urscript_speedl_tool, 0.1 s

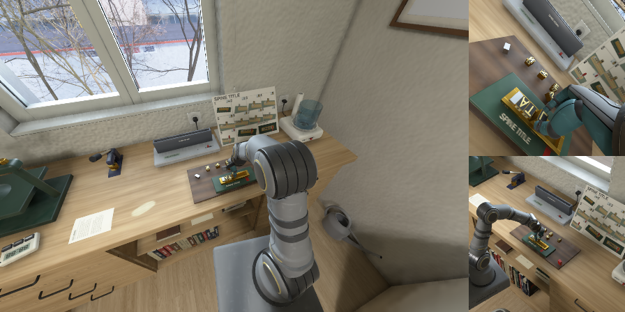R -3 614 467, 8 98 -20, -35 21 91, 9, tips 13 23 104, 13 53 105, 6 38 52. Camera 683, 0 72 69, 100 0 0

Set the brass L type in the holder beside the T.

speedl(in_tool([0.003, 0.015, 0.001, -0.05, 0.01, -0.04]), a=5)
rq_move(255)
set_thumb([0.000, 0.000, 0.000])
set_index([0.000, 0.000, 0.000])
set_middle([0.000, 0.000, 0.000])
